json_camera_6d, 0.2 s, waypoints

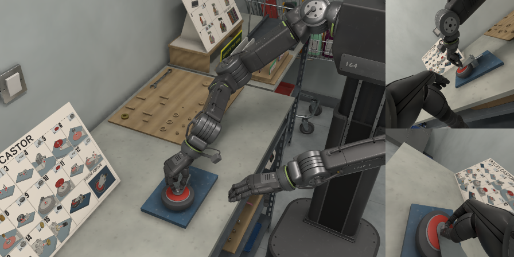R -45 172 1198, 0 79 61, -90 26 -35, 2, tips 15 28 105, 13 48 106, 6 37 59, -8 34 53, -18 34 48. L 152 189 1104, -29 74 61, 95 30 9, 81, tips 13 10 103, 18 -89 104, 3 -90 105, -11 -90 102, -24 -88 86. Base. Camera 938, 0 -79 -61
{"right": {"position": [-0.045, 0.172, 1.198], "rotation": [0.438, 0.551, -0.711, -0.899, 0.264, -0.349], "gripper": 0.002, "thumb": [0.015, 0.028, 0.105], "index": [0.013, 0.048, 0.106], "middle": [0.006, 0.037, 0.059], "ring": [-0.008, 0.034, 0.053], "little": [-0.018, 0.034, 0.048]}, "left": {"position": [0.152, 0.189, 1.104], "rotation": [0.112, -0.606, 0.787, 0.950, 0.297, 0.093], "gripper": 0.081, "thumb": [0.013, 0.010, 0.103], "index": [0.018, -0.089, 0.104], "middle": [0.003, -0.090, 0.105], "ring": [-0.011, -0.090, 0.102], "little": [-0.024, -0.088, 0.086]}, "base": [0.000, 0.000, 0.000]}

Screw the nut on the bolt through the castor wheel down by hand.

{"right": {"position": [-0.045, 0.172, 1.198], "rotation": [0.438, 0.551, -0.711, -0.899, 0.264, -0.349], "gripper": 0.004, "thumb": [0.014, 0.025, 0.105], "index": [0.013, 0.052, 0.106], "middle": [0.006, 0.037, 0.058], "ring": [-0.008, 0.034, 0.053], "little": [-0.018, 0.034, 0.048]}, "left": {"position": [0.152, 0.189, 1.103], "rotation": [0.112, -0.606, 0.788, 0.950, 0.297, 0.093], "gripper": 0.081, "thumb": [0.013, 0.010, 0.103], "index": [0.018, -0.089, 0.104], "middle": [0.003, -0.090, 0.105], "ring": [-0.011, -0.090, 0.102], "little": [-0.024, -0.088, 0.086]}, "base": [0.000, 0.000, 0.000]}
